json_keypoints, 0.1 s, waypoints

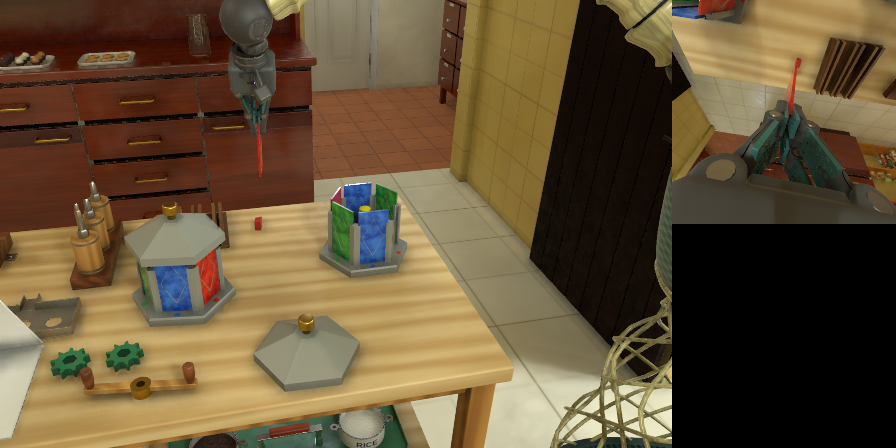R 871 -319 260, 4 -41 -91, 100 9 1, 3. Camera 682 757 641, 3 -87 -50, -100 -3 0
{"arm": {"points": [865.7, -269.4, 369.3, 859.3, -319.8, 260.0, 882.4, -317.8, 260.2]}}

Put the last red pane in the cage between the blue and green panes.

{"arm": {"points": [779.1, -240.5, 377.9, 768.0, -287.5, 267.6, 788.0, -288.2, 267.7]}}
